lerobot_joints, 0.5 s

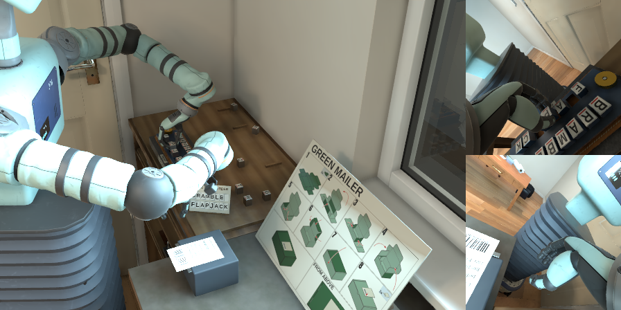R joints 78 32 -82 87 150 -108 -75, 361 -54 113, -3 -2 -100, -100 6 3, 30, tips 12 18 104, 21 61 106, 5 61 105. L joints 45 72 -59 103 143 -112 -85, 329 320 82, 1 1 -100, 93 37 1, 14, tips 13 -26 104, 20 -52 105, 5 -53 105. Torso joints 277. Base. Camera 486 -1051 933, 2 84 -55, 100 -2 0
{"right_j1.pos": 78.4, "right_j2.pos": 31.8, "right_j3.pos": -82.1, "right_j4.pos": 86.6, "right_j5.pos": 150.5, "right_j6.pos": -108.3, "right_j7.pos": -75.0, "right_grip.pos": 37, "right_thumb_x.pos": 12.3, "right_thumb_y.pos": 18.1, "right_thumb_z.pos": 104.3, "right_index_x.pos": 20.5, "right_index_y.pos": 60.8, "right_index_z.pos": 105.6, "right_middle_x.pos": 5.2, "right_middle_y.pos": 60.6, "right_middle_z.pos": 104.9, "left_j1.pos": 45.2, "left_j2.pos": 71.7, "left_j3.pos": -58.7, "left_j4.pos": 102.6, "left_j5.pos": 142.5, "left_j6.pos": -112.0, "left_j7.pos": -85.0, "left_grip.pos": 17, "left_thumb_x.pos": 12.8, "left_thumb_y.pos": -25.8, "left_thumb_z.pos": 104.0, "left_index_x.pos": 19.6, "left_index_y.pos": -52.0, "left_index_z.pos": 105.3, "left_middle_x.pos": 5.1, "left_middle_y.pos": -52.9, "left_middle_z.pos": 104.8, "t1.pos": 276.6, "forward.pos": 0.0, "left.pos": 0.0, "turn_left.pos": 0.0}

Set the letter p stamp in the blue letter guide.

{"right_j1.pos": 78.4, "right_j2.pos": 31.8, "right_j3.pos": -82.1, "right_j4.pos": 86.7, "right_j5.pos": 150.5, "right_j6.pos": -108.3, "right_j7.pos": -75.0, "right_grip.pos": 38, "right_thumb_x.pos": 12.4, "right_thumb_y.pos": 18.2, "right_thumb_z.pos": 104.3, "right_index_x.pos": 20.6, "right_index_y.pos": 60.2, "right_index_z.pos": 105.6, "right_middle_x.pos": 5.2, "right_middle_y.pos": 61.1, "right_middle_z.pos": 104.9, "left_j1.pos": 43.7, "left_j2.pos": 71.0, "left_j3.pos": -58.4, "left_j4.pos": 102.5, "left_j5.pos": 139.3, "left_j6.pos": -109.9, "left_j7.pos": -84.7, "left_grip.pos": 0, "left_thumb_x.pos": 14.8, "left_thumb_y.pos": -41.8, "left_thumb_z.pos": 98.5, "left_index_x.pos": 18.4, "left_index_y.pos": -43.8, "left_index_z.pos": 102.5, "left_middle_x.pos": 5.4, "left_middle_y.pos": -46.2, "left_middle_z.pos": 102.2, "t1.pos": 276.6, "forward.pos": 0.0, "left.pos": -0.2, "turn_left.pos": 0.0}
